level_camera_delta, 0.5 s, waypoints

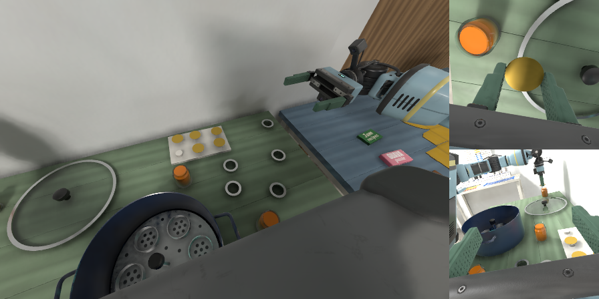R 195 225 361, -94 0 -34, -34 0 94, 110. L -627 374 166, 0 100 0, 94 0 33, 44. Base. Camera 498, 0 78 62, 100 0 0

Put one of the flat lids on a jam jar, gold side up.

R500500500 L438491473499460501496 B500500500
